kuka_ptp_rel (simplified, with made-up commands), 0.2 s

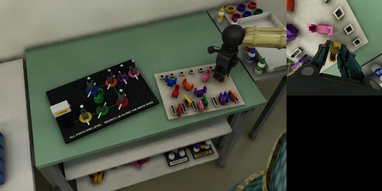R joints 122 64 59 116 101 83 30, 642 -347 847, 0 -1 -100, 31 -95 1, 30. Torso joints 460. Camera 82 354 1849, 51 -27 -81, -49 -87 -1

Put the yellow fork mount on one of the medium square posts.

PTP_REL {A1 0.07, A2 0.06, A3 -0.03, A4 0.11, A5 -0.03, A6 0.03, A7 0.03}
GRIP(12.3)
